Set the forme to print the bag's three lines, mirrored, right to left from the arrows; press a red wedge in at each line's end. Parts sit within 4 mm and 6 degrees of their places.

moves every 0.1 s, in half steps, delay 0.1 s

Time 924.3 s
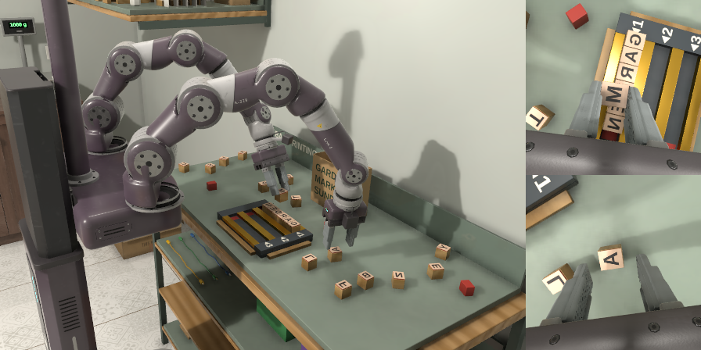C524 R553665516495598517596500527052e508557501 L517653563531588463419503441029e450553582

L479518393493510502500
L483530422496506501500
L492536456497504500500
L496536485
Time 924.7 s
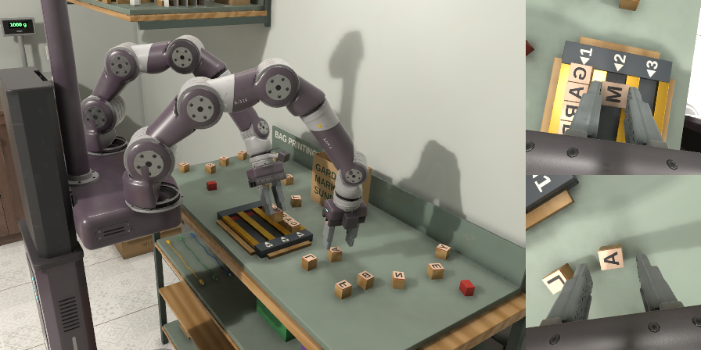C524 R553665516495598517596500527052e508557502 L513658542527587458416500446029e451556571

L499522499
hold
hold
hold
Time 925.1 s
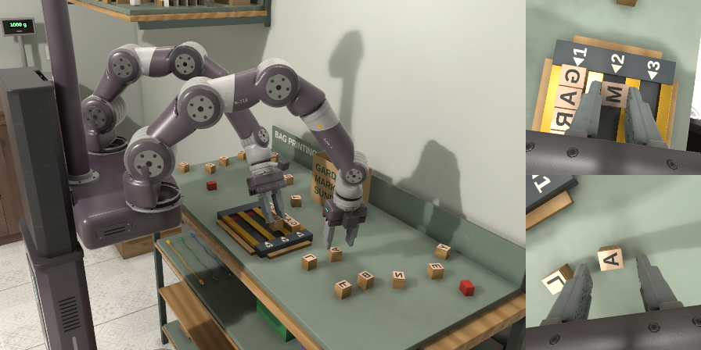C524 R553665516495598517596500527052e508557502 L513662542527587458416500446029e453560570

hold
hold
hold
L497498503
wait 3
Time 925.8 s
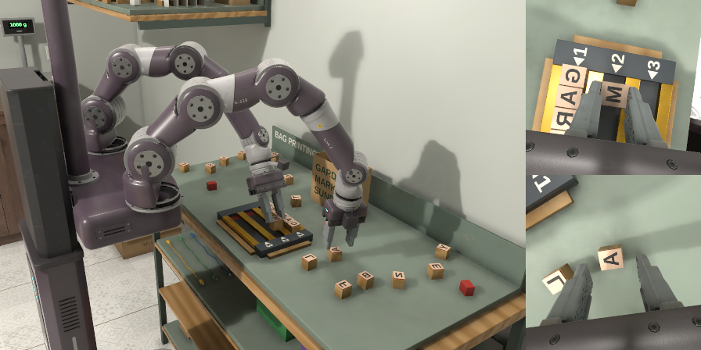C524 R553665516495598517596500527052e508557501 L513662542527587458416500446029e453560570

L500506492
L504514484500502497500
L504516487
L500514494
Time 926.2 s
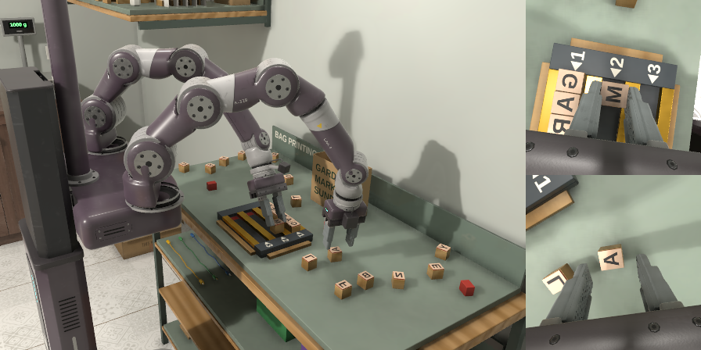C524 R553665516495598517596500527052e508557501 L514664540527586458415501447029e454561569

L499510499
L500512497
L500510497
L500508497
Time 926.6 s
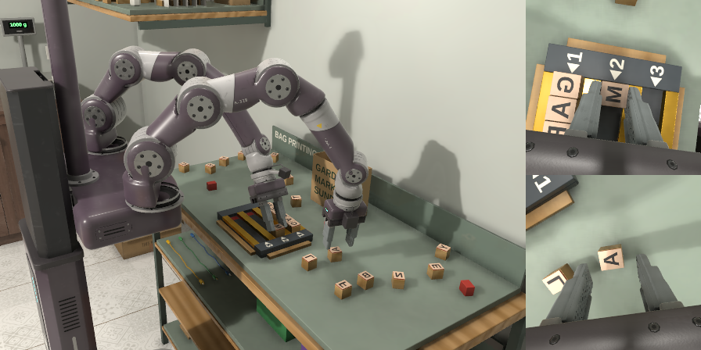C524 R553665516495598517596500527052e508557502 L515667539527586457415501447029e455564568

L500502497
hold
hold
hold
R496510499500504500492
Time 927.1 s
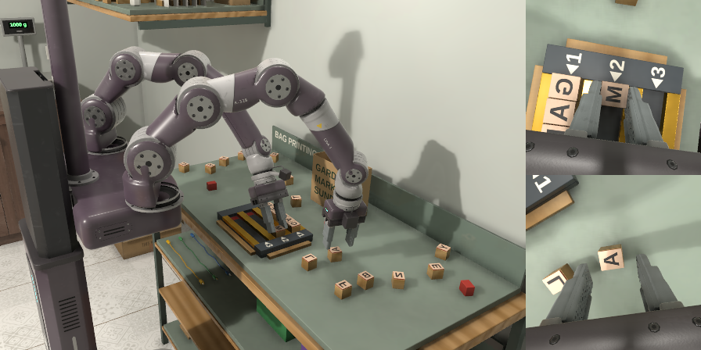C524 R553665516495598517596500527052e508557502 L515668539527586457415501447029e455565568

R494524500500506500500
R494532503
R493532504
R496522504499500499500
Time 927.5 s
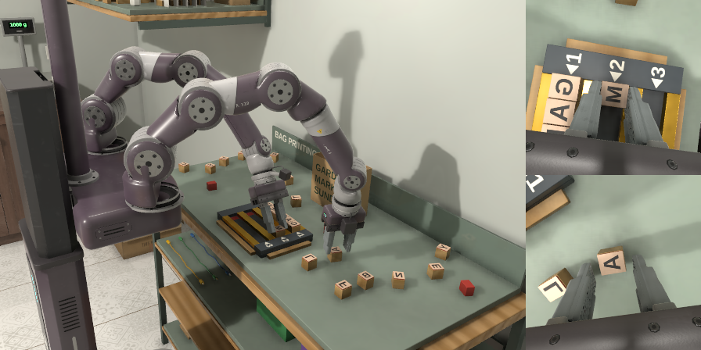C524 R552669517496598517597500524044e510560502 L515668539527586457415501447029e455565568

R497510503499500499460 L497500500500500500510
R499502501500500500460 L497500500500500500507
R497500500500500500490
R497500500500500500490
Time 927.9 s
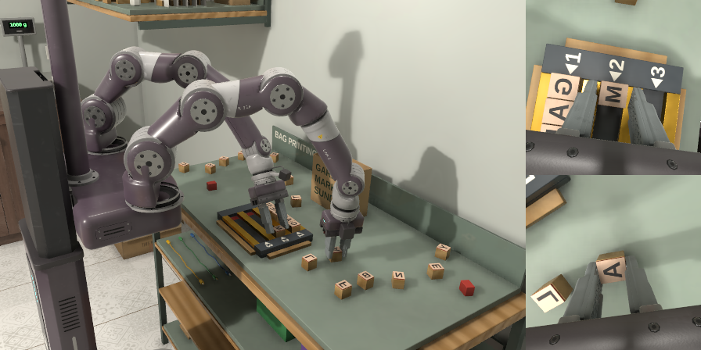C524 R552673517496598517597500524029e511562502 L515668538527586457415501447036e455565568

R497498500500500500490 L499496501
R497484497 L497480500
R500466494499498499500 L497462506500498500500
R500446492499482496500 L496450527500496500500
R496438493498460493500 L492452557503494500500
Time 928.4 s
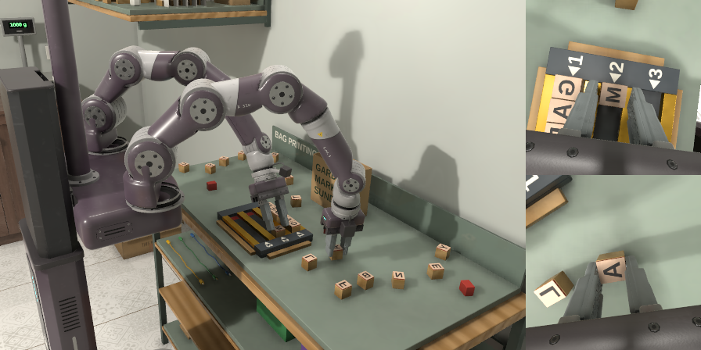C524 R553670516496599517597500525029e510560502 L515664539527586458415501447036e454562568

R486440503497440489500 L490468594504490501500
R475448512496426487500 L489484623504486501516
R465466522494420489500 L489492637506482500500
R461480529494418489500 L488494639507480501500
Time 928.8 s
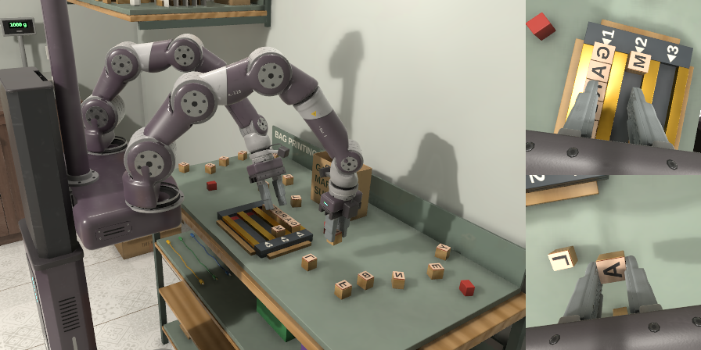C524 R550658517498599513579493561029e503550503 L514657557530587462419502441037e451555577

R459488530494418489500 L488498636507480501500
R459492528493416490500 L489498637508478500500
R461494526493418493500 L488498639507476498500
R461494526493418493500 L488500642507474498500
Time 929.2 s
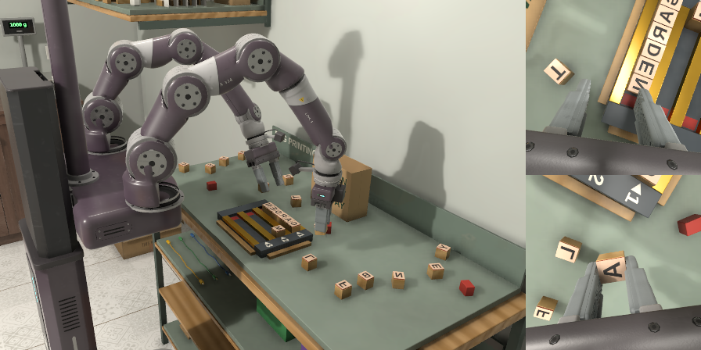C524 R542655523500600507527493596029e497545508 L512656587535589470429505430052e447553591

R462496527493418493500 L489500640507474498500
R464496526491416494500 L489498640508474497500
R464498526491416497500 L488500639507474496500
R464498526490416499500 L489498640507476496500
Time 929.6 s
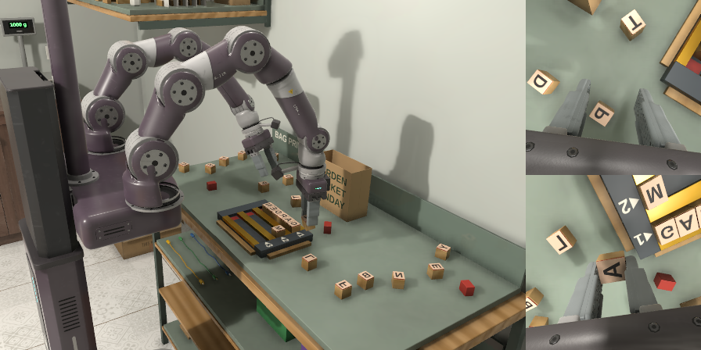C524 R534654529503600501466500594029e492542513 L510656616541589481444509418052e444555604

R464498526490418499500 L489500640506476494500
R462498525489418500500 L491500642506476494500
R462498525490418502500 L491498639506478494500
R461500526489418503500 L491498639506478494500
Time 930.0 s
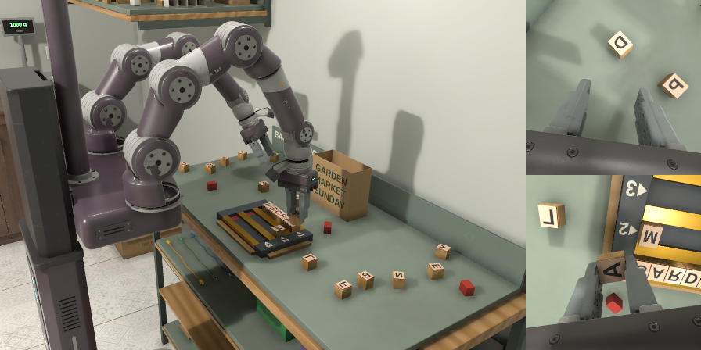C524 R527654534505600495417507556029e487541518 L508656646547588491459513410052e441560617

R461500529487418504500 L491500636504480493500
R458502532487418504500 L492504634504482493500
R454504533489420506500 L498512615503486494500
R454508533487424507500 L504518588503490497500
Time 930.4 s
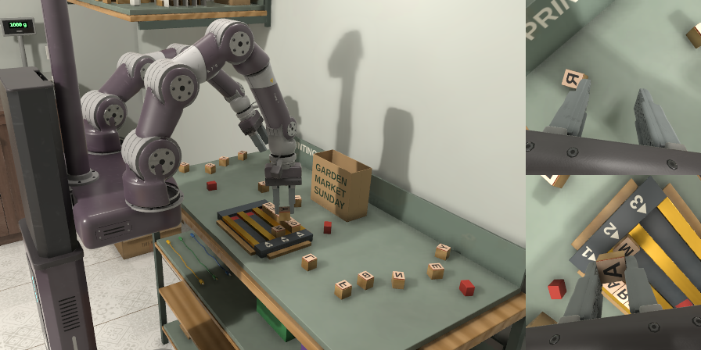C524 R518655541508599489400507496029e482540524 L506656676551586500473516405052e438571630

R462524525490436507500 L513526549503494497500
R478540514492454506500 L517530517
R490544504497476503500 L514520500
R496536499 L506506497
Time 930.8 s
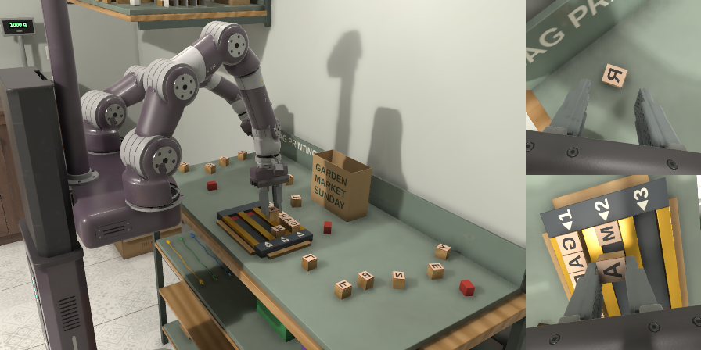C524 R510660547509598485413500450029e480543532 L508662688552585503477517404052e439586636

R497518497
R497504497500500500500
hold
hold
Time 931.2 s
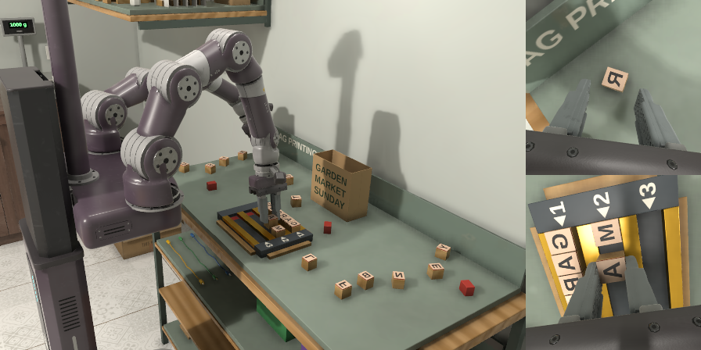C524 R510665547509598485415500447029e482546534 L509663688552585504478518404052e439587636

hold
hold
R501500496 L500498494
R501500493
hold
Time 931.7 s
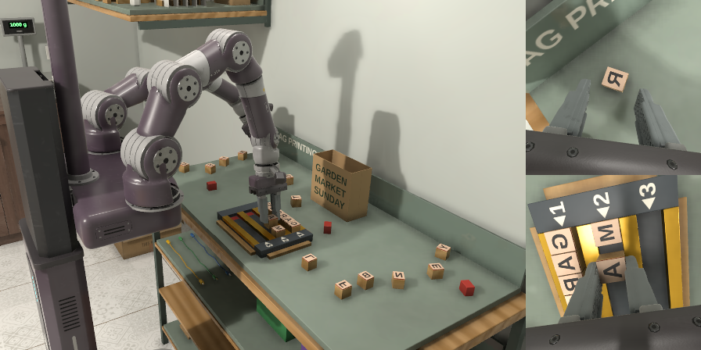C524 R510665547509598485415500447029e482547534 L509663688552585504478518404052e439587636

R500498497 L499496496
hold
hold
R501500496500500497500
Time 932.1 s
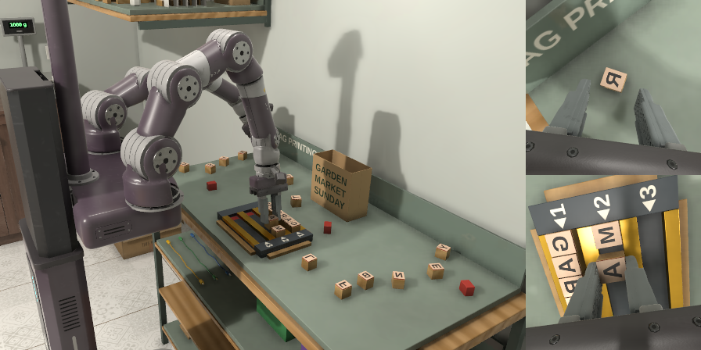C524 R510665547509598485415500447029e482547533 L509663688552585504478518404052e440586636

R501502493501500496500 L500500497
R501506493 L504508499
R500510494501500499500 L508516497
R501512496 L513522498501498501500
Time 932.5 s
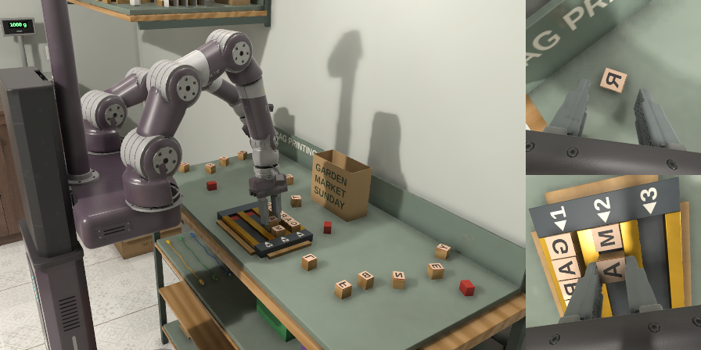C524 R510666546511598485415501447029e482547533 L510664688552585504477518404052e440588636

R503512494 L514522500
R501510493 L514520497
R501508493 L511516497501500499500
L507512498
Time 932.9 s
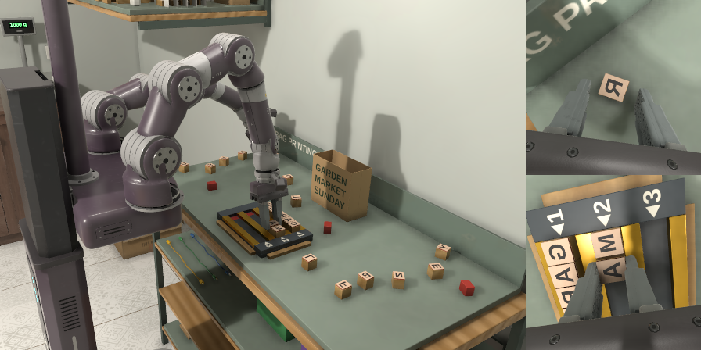C524 R511669545511598486415502447029e483549534 L513669688552586504478518404052e442595636

R500500497500500500510 L504506499501500499460
R500500497500500500507 L500502497500500500460
L500498497500500500463
hold
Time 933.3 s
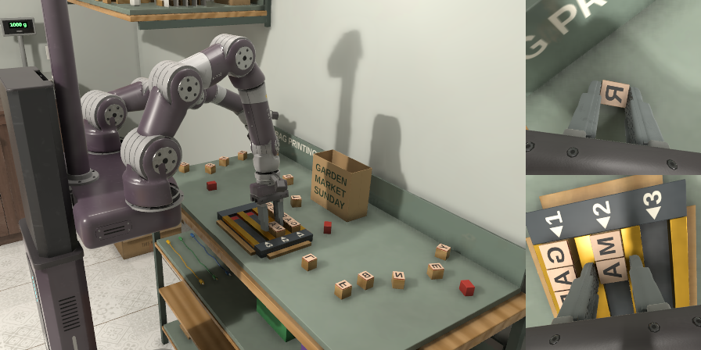C524 R511669545511598486415502447036e484549534 L514671688552585505478518404029e442599635

R500498500
hold
R499496499 L497498497
R499482499 L490486496
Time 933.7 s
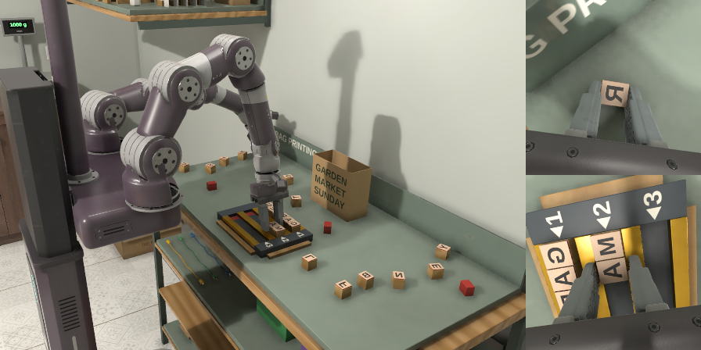C524 R511669545511598486415502447036e484550534 L514671688552585504478518404029e442599635

R503466497 L480466495
R511450486501500501500 L470438493500502500500
R526446470506500503500e508458466 L466422484500506503500e492456500
R554460447509500506500 L474430441499512504500
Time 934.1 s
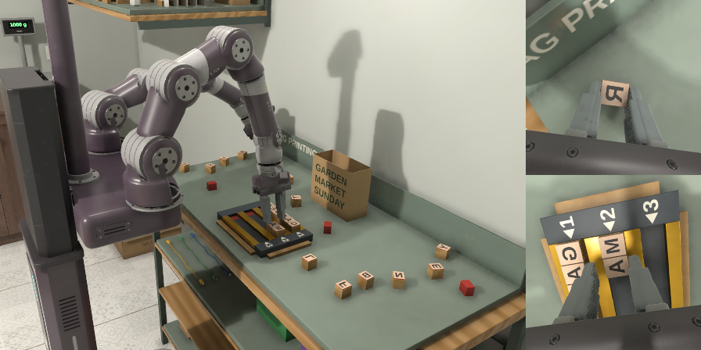C524 R513661543510599487415502447036e482545531 L510662688552585504477518404029e440588635

R581480428510500510516 L481452396497514506500
R593490418513500510500 L489472370497518509500
R593492418513500510500 L494482366497520509500
R581492428510500507500 L495488364494522509500
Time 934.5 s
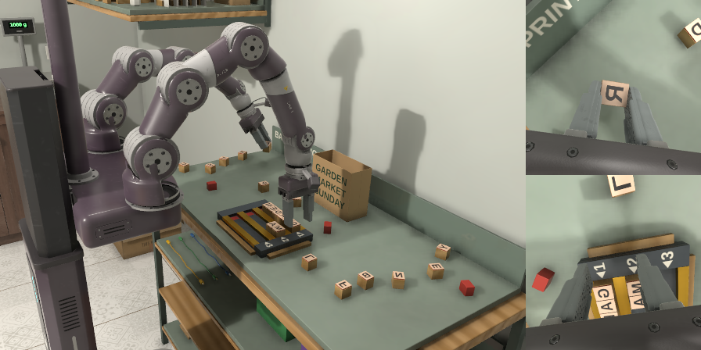C524 R531657528504600495415500447052e491541518 L506654666549587498466517407029e437571625

R566494441507500504500 L496492366493524507500
R547496457504500501500 L496496363493526507500
R531498471 L496498363493526507500
R515498484 L496498363493528504500
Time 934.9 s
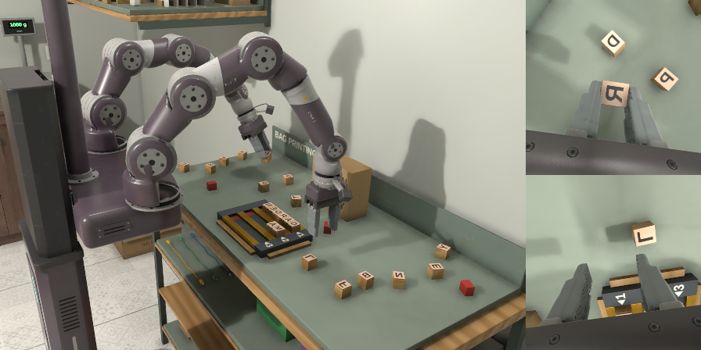C524 R544656517500600500415500447052e500545507 L506652638543589488450512414029e437560612

L498498364492528503500
L498500364492526503500
L499500366492526503500
L499500366492526503500
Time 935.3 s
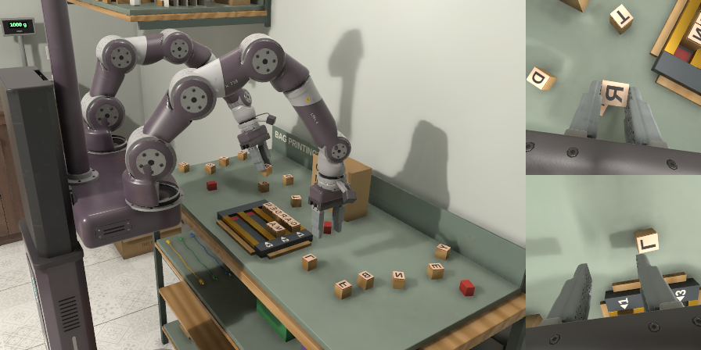C524 R545656515500600500415500447052e501545506 L506653609537590476435507425029e438555600

L498500364492524503500
L498500361492524500500
L499500366492522500500
L498502367492520500500
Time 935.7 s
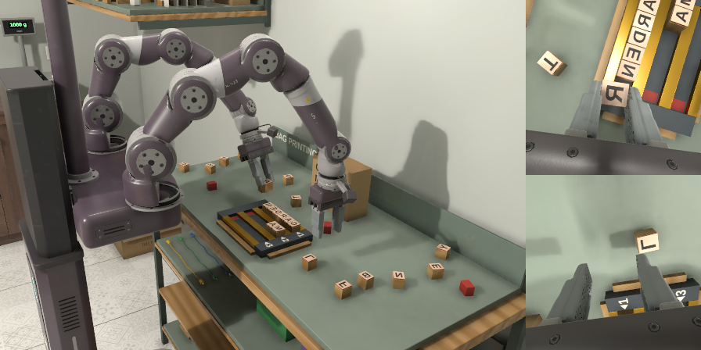C524 R545656515500600500415500447052e501545506 L506653580531589466422503437029e440554589

R499498501 L499506371493516499500
L498518395494512497500
L499530426496508499500
L499536460496504499500
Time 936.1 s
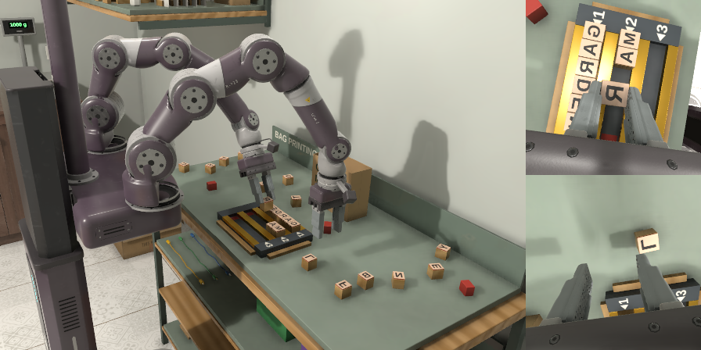C524 R545656515500600500415500447052e501546507 L506657556527587460416501445029e443555578

L497536486
L499520499
L497506500
hold
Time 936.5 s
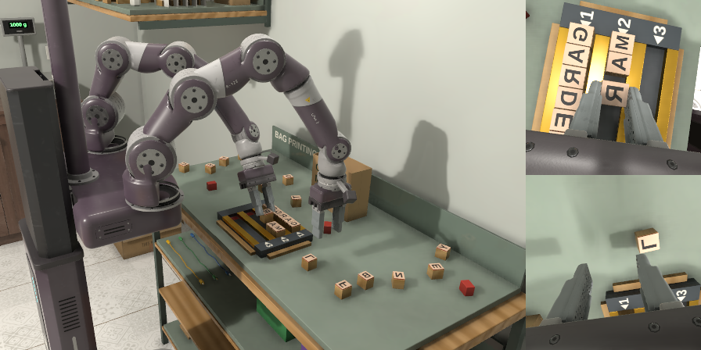C524 R545656516500600500415500447052e501546507 L507663553527587458416500446029e445560576

L497498500
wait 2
R497498503 L497498503
R496498504 Le533480504
L497498503
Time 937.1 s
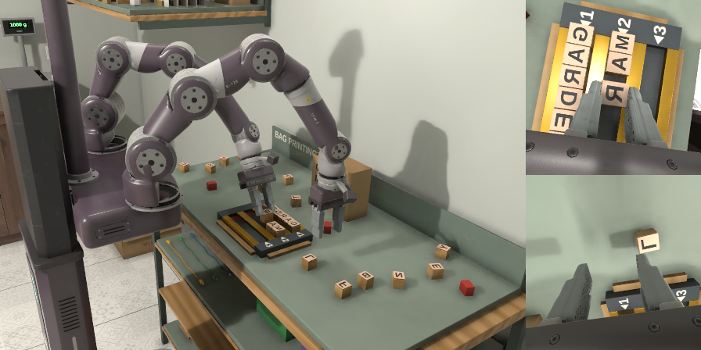C524 R545656516500600500415500447052e501546507 L506663553527587458416500446029e445561576

hold
hold
hold
L500506492500502500500
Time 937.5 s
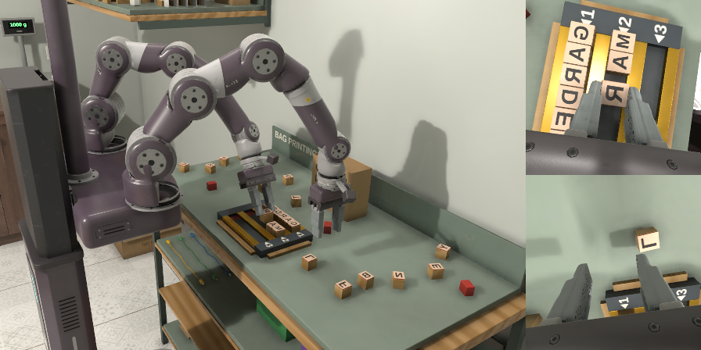C524 R545656516500600500415500447052e501545507 L506663553527587458416500446029e445561576

L501512484501504499500
L501514487
L500514494
L500512497
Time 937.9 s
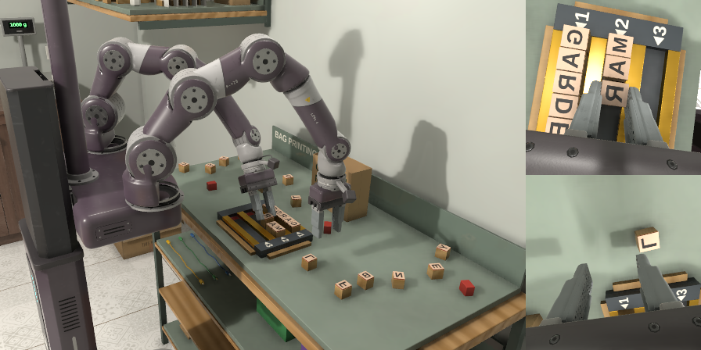C524 R545656516500600500415500447052e501545507 L507665551526587458415501448029e447562575

L500512497
L500510497
L500506497
L500504497
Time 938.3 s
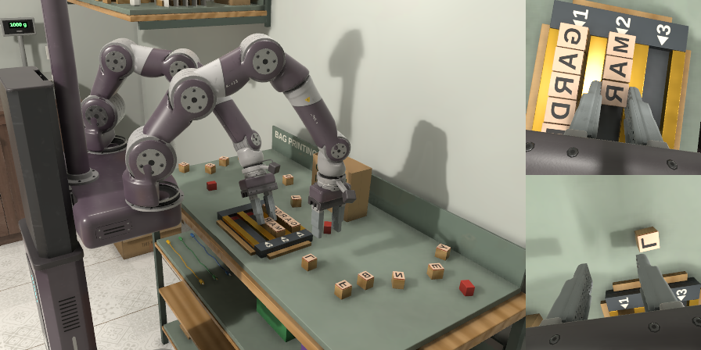C524 R545656516500600500415500447052e500545507 L508668550527587458415501448029e448565574

hold
hold
hold
L499504499500500500510
L499504499499500499507
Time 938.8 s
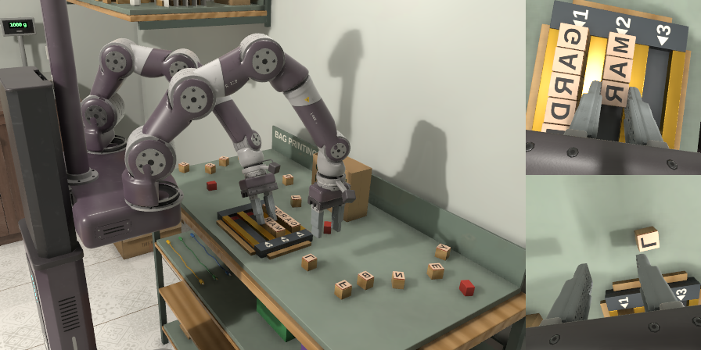C524 R545656516500600500415500447052e501546507 L508668550526587458415501448029e448565574

hold
L497496500
L496486501
L496472501
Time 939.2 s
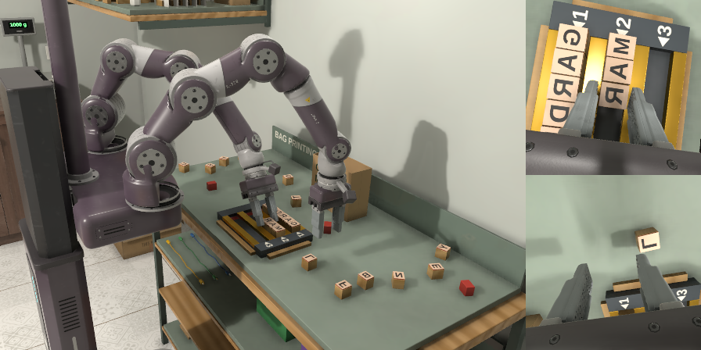C524 R545656516500600500415500447052e500546507 L508669549527586457415501448036e448566574

L496458513501498501500
L493450533503496503500
L485456567504494504500
L479474602504492504500
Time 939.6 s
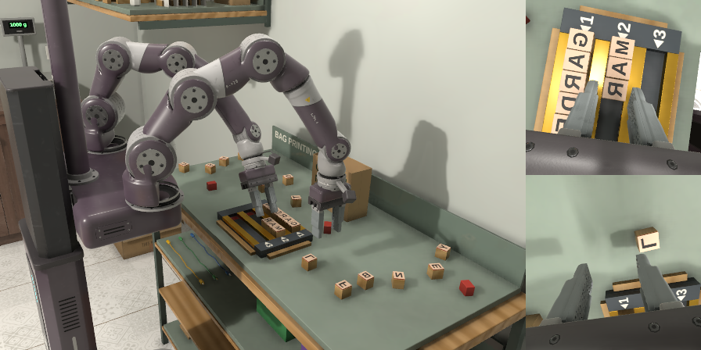C524 R545656516500600500415500447052e501545507 L507661553527587459416501446036e445559576

L475490623506490506516
L475494632509488506500
L474496633510486507500
L472498632511486508500
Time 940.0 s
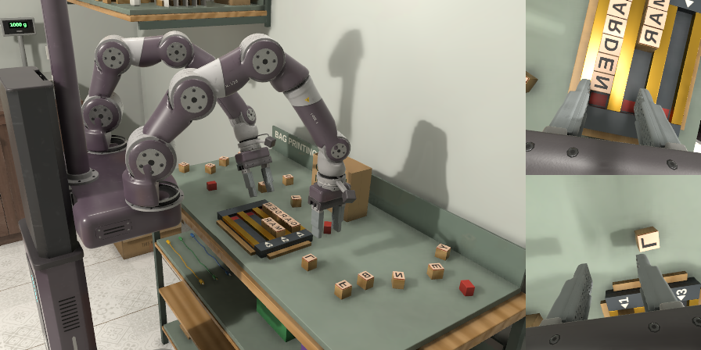C524 R545656516500600500415500447052e501546507 L503657577527589464420500440052e442555587

L472500632511484508500
L474500633513482507500
L474500633513482507500
L474500633513482507500
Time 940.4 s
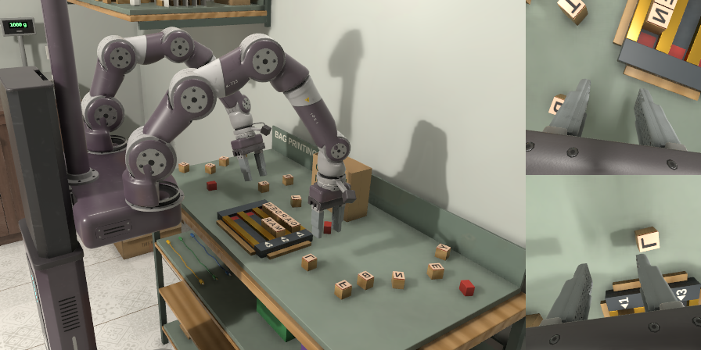C524 R545656516500600500415500447052e501545507 L498657605526593474427501431052e440554599

L474502633513482507500
L474502633513482507500
L474500633514482505500
L474500633513482504500
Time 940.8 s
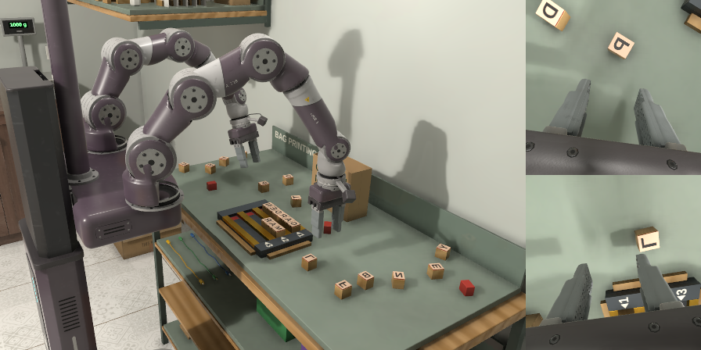C524 R545656516500600500415500447052e500545507 L493657634524596485437504423052e438556611

L474502633511482503500
L472502632511484503500
L474502631511484503500
L475502632511486503500
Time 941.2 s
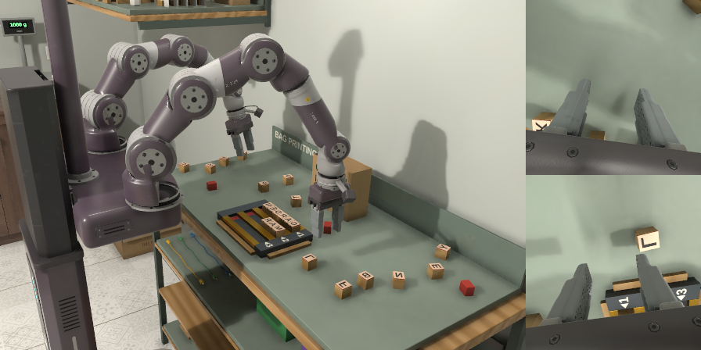C524 R545656516500600500415500447052e500545507 L487657662523597495447508416052e436563623

L478508621510488501500
L483514601508492500500
Re501504501 L491524567506494500500e503554537
L500532531e506542523
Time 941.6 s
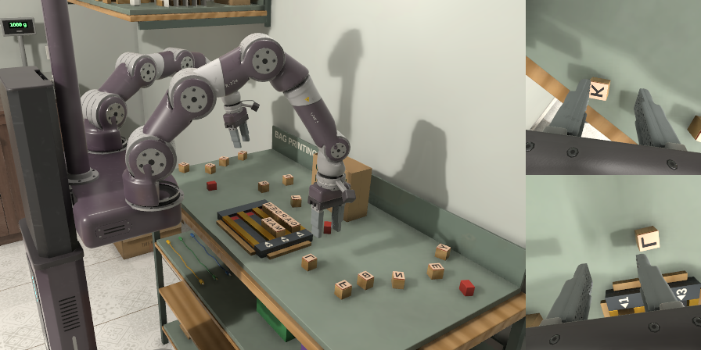C524 R545656516501600500415500447052e500545507 L483659687522598502454513412052e434575634

L504528507
L501514499
hold
L499498499
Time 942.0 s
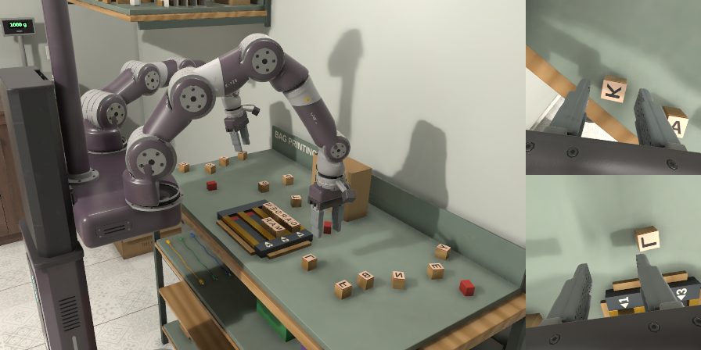C524 R545656516500600500415500447052e500545507 L484665692521598504455513412052e435581637

R499498499
L500504500500500500494
L500516500
L501526499
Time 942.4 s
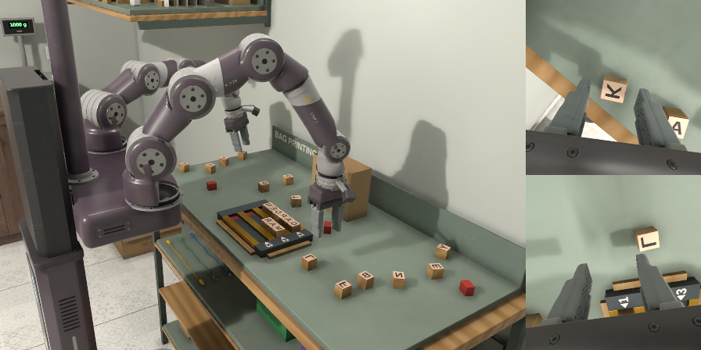C524 R545656516500600500415500447052e500545507 L484665692521598504455514412052e435581637

L504532499501502499500
L504526499
L501516499
L499506499500498500460
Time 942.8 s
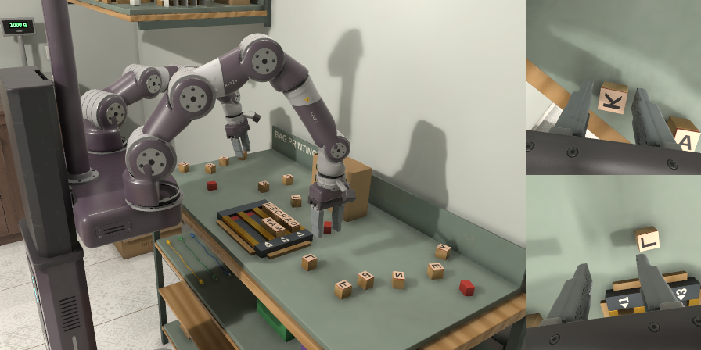C524 R545656516500600500415500447052e500546507 L485671692522598504454514412046e436587638

L499500499500498500460
L499500499500500500490
L500502497500500500490
L497492497500500500490
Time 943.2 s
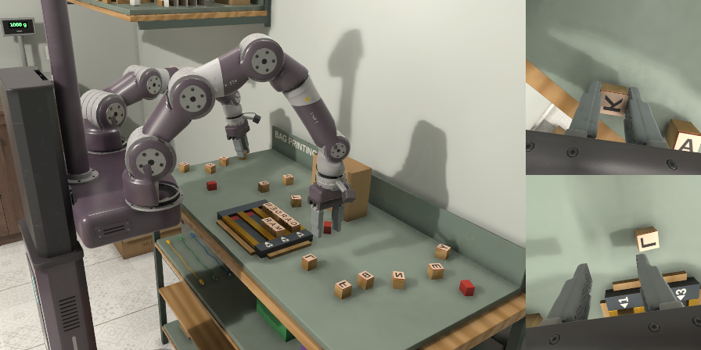C524 R545656516501600500415500447052e500546507 L485672692522598504455514412029e436588638

L494476497500500500490
L490448496503508500500
L486424489506522503500
L489424459509540506500
